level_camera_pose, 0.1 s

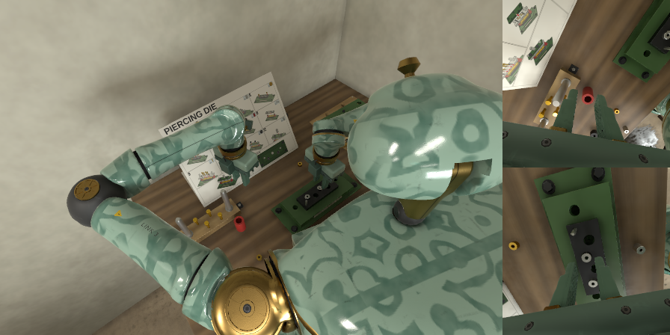R 134 698 463, 0 100 1, 57 1 -82, 25. L -100 604 428, 0 100 0, 79 0 -61, 26. Base. Camera 779, -9 79 61, 99 12 0
R534674366500600501557501418025 L475651357500600500579500439026 B500500500

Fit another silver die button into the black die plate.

R534668366499600501557501418025 L475644357499600501579501439026
